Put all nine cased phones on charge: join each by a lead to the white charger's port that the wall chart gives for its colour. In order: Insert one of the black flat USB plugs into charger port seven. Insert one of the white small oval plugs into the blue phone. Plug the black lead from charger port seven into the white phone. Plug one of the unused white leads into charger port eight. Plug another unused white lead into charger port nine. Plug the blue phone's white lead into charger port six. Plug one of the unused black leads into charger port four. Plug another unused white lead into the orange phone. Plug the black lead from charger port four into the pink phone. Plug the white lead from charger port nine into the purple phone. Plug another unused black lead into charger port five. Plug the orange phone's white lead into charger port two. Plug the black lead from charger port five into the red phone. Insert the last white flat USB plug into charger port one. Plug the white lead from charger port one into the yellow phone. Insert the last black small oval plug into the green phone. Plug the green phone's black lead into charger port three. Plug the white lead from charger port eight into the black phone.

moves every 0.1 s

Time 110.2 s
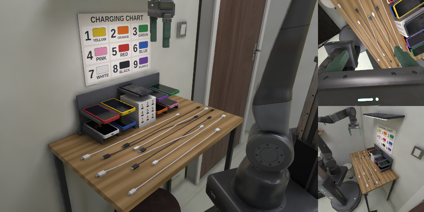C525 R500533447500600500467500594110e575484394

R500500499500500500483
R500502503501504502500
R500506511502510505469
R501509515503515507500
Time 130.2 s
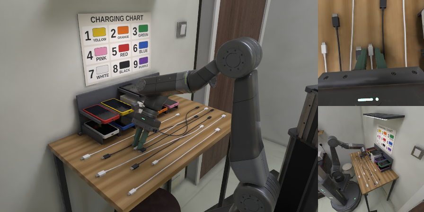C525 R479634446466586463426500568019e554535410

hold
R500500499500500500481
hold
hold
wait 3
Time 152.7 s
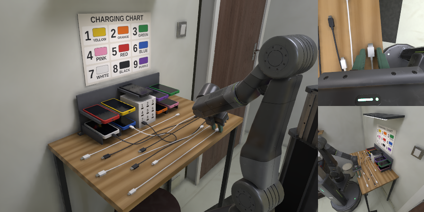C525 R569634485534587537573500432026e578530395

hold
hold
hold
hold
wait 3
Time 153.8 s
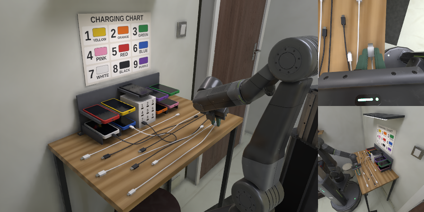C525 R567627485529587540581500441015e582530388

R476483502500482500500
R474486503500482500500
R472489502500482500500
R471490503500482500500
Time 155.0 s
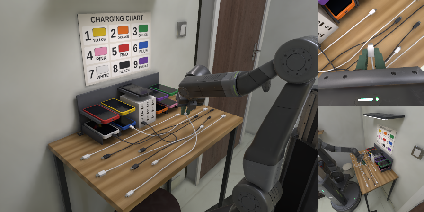C525 R530615487490587549598500520015e583530388

R470501497500482501500
R471503496500481501500
R471505496500481500500
R471506495500482500500
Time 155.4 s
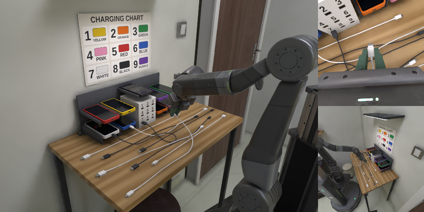C525 R516616486475587543587500550015e580530391

R472508495500482500500
R472509497500482501500
R471514502500485501500
R470518506500489500500
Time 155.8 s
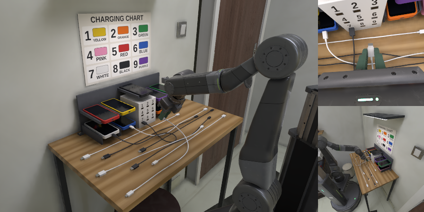C525 R503621485465587535571500570015e574530397

R473519511500494500500
R478516515
R488509510
R497502503
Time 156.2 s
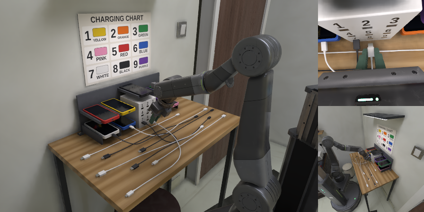C525 R494628490463587533567500574015e564532406

hold
hold
hold
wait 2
R499500500
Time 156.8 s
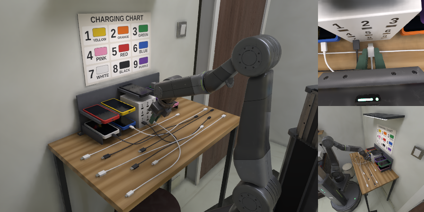C525 R494628490463587533567500574015e564532406

hold
R500499499
hold
hold
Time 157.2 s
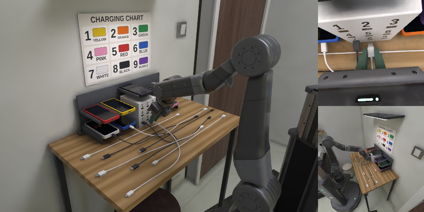C525 R494628491463587534567500574015e564532406

hold
R497500502
R495500504
R494500504
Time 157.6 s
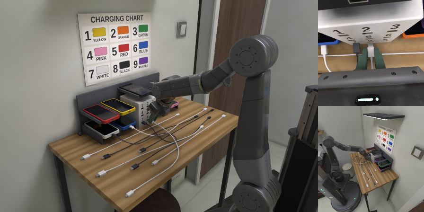C525 R492628492463587533567500574015e563533407

R495499504
R494499505
R493500506
R491500507
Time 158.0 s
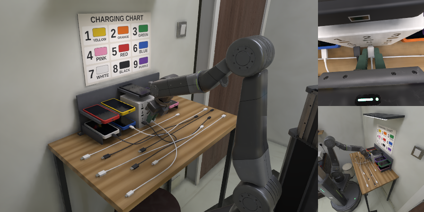C525 R491628493464587533567500574015e561533409

R490500508
R493500506
R493500505
R497500502
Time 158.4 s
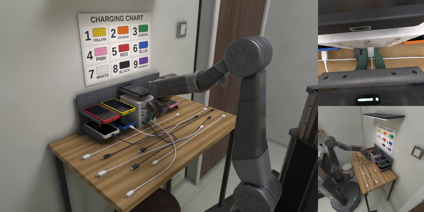C525 R490628494465588532567500574015e560534410

R501500498
R502500497
hold
hold
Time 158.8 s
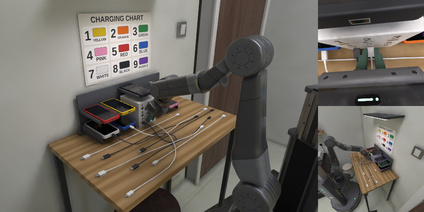C525 R490628494463586534567500574015e561533409

R502499498499500500510
R502499498499500500508
R502499498500500499500
R501499498
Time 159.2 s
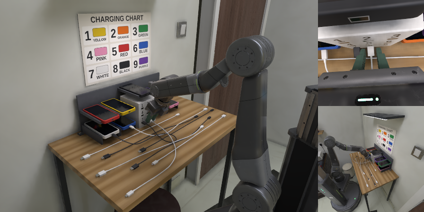C525 R491628493463587533567500574025e561533408

R502497498
R513486498500504500500
R526474497500510500500
R534475500500514500500
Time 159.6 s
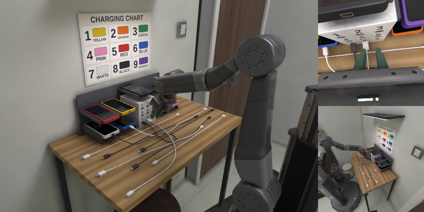C525 R498621493467587537574500567023e566532404

R537483506500517500500
R537490511500519500500
R537493513500519500500
R538495514500519499500
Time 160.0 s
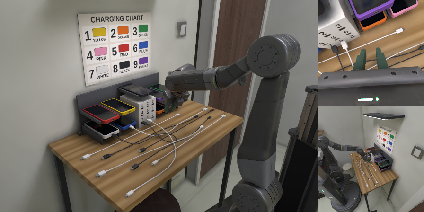C525 R514617498478587544590501544023e572531400

R538496514500519499500
R538498514501519500500
R538498514501519500500
R539498513500519499500
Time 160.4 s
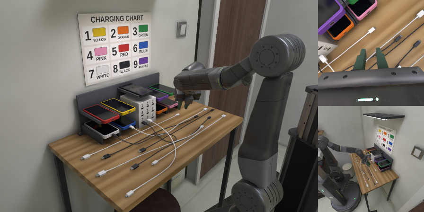C525 R531616504491587549599501517023e574531399

R539499513500519499500
R538499512500519499500
R538499511500519500500
R539500510501519500500
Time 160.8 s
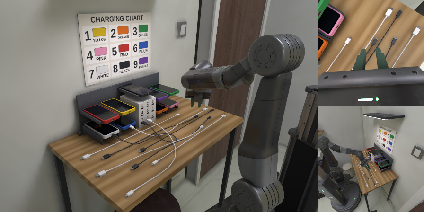C525 R548616510505587549599501488023e574531401

R540500510501519499500
R539500509500519499500
R539500509500518499500
R539502509500518499500
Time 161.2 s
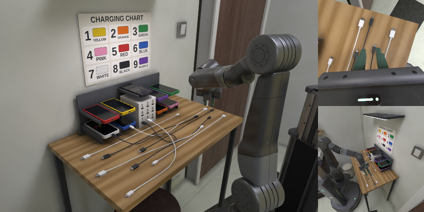C525 R565616515520587545592500461023e574531404

R539503509500519500500
R538506509500519500500
R536510509501518499500
R529515509501514499500
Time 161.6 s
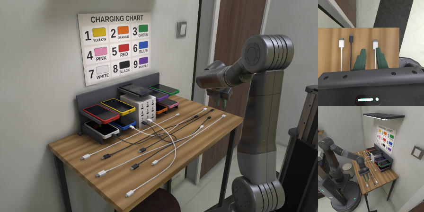C525 R580619519530587539580500439023e573532412

R521517508500509499500
R511511504
R503503500
hold
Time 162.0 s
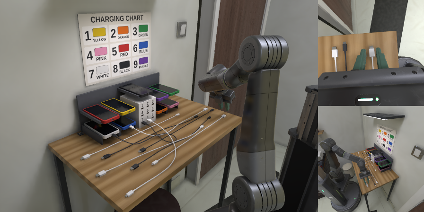C525 R586624521534587537574499433023e573533417

hold
hold
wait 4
R499515498
R499528498
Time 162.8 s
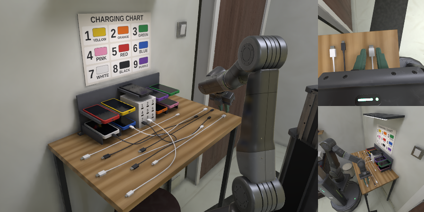C525 R586629521534587537574499433023e573534418

R500525498
R500514498
R500506499
hold
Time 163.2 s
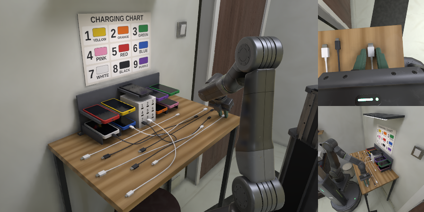C525 R586634521534587537575499433023e572535422

R500500499500501501503
R500500499500501501477
R500500499500500500500
hold
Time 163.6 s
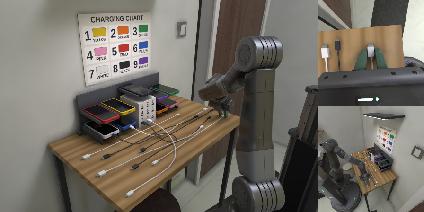C525 R586634521533587537574500433015e572535422

hold
hold
R500500499
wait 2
R499488497500494500500
R497476494500487500500
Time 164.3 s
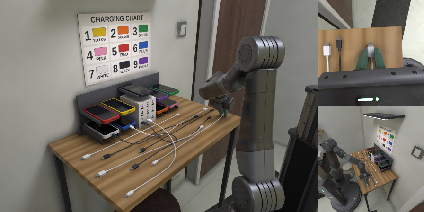C525 R585631520531587538578499438015e572534420

R495474492501483500500
R492479491501482500500
R490483490500482500500
R488485489500481500500
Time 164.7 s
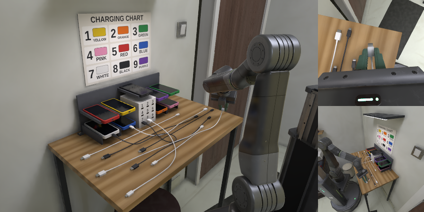C525 R582622516519587546592500461015e575531408

R486487488500481500500
R486489486500481500500
R485490485499481500500
R484491485499481500500
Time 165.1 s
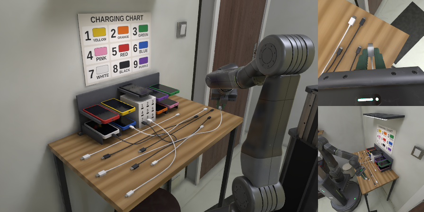C525 R576618511507587549599500486015e578530399

R484493486500481500500
R484494485500481501500
R483495485500481501500
R483495485500481500500
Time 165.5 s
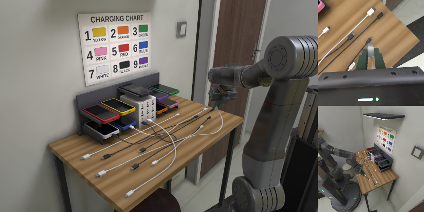C525 R568615505491587549598500518015e580530391

R483496485500481500500
R483496485500481500500
R483497485499481500500
R482497485499481500500
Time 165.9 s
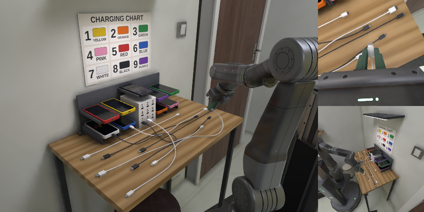C525 R561614498478587544589500546015e581530386

R482497485500481500500
R483498485500481500500
R483499484500481501500
R481499483500482501500
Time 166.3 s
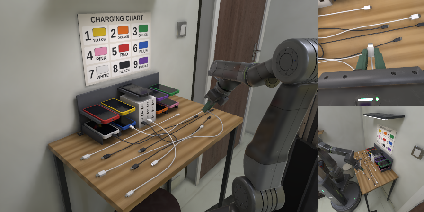C525 R555614493467587537575500566015e582531384

R472498476500488500500
R462499470
R456501469
R453502474
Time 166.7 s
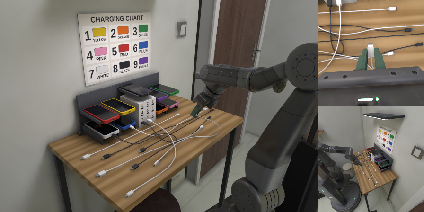C525 R540613481464587534567499574015e587531378

R450505485
R448508499
R451511516
R457514528
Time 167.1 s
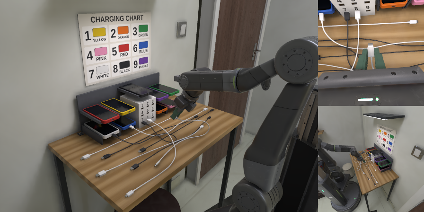C525 R516617482464587533567500574015e584530387

R461519534
R464522533
R470522529
R477518522
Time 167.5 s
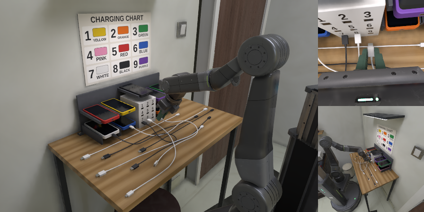C525 R501627495463587533567500574015e568531404

R488510512
R497503504
hold
hold
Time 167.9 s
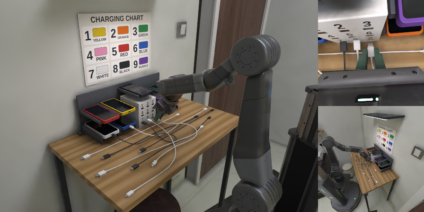C525 R499628497463587534567500574015e564532408

hold
hold
hold
R501499500
hold
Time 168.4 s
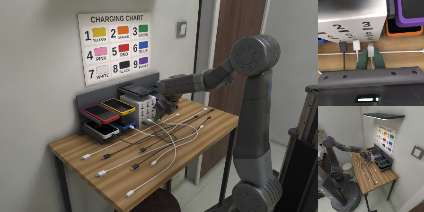C525 R499628497463587534567500574015e564533408

hold
hold
R498500501
R495500503
R494500504
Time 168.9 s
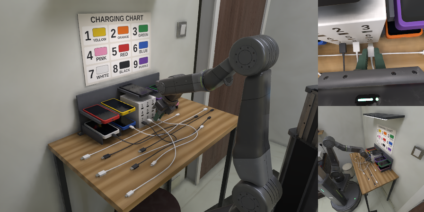C525 R499628498463587534567500574015e563533409

R494499504
R494498505
R493499506
R491500507
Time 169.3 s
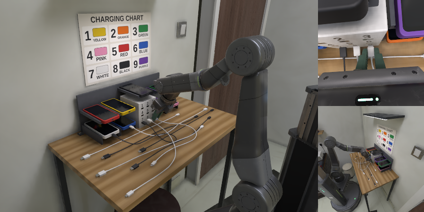C525 R497628499464587533567500574015e561533411

R490500508
R492500506
R493500505
R497500502
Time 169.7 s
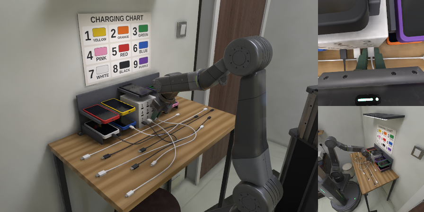C525 R496628500465588532568500574015e560534412

R501499498
R502499497
hold
hold
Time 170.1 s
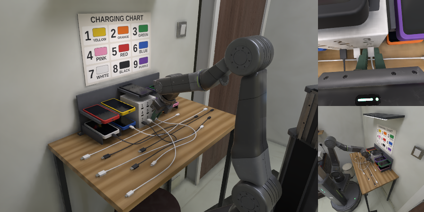C525 R496628500463587534568500574015e561533411

R501499498500500500510
R501499498500500500508
hold
hold
R502497499
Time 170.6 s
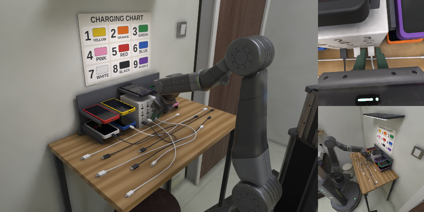C525 R496628499463587534568500574023e562533411

R511486498500504500500
R522475498500509500500
R527475502500514500500
R528483509500518500500
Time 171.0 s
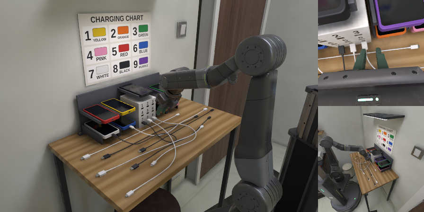C525 R504620500467587538576500565023e567532405

R528489514500519500500
R528492516500519500500
R528495517500519499500
R528496518500519499500
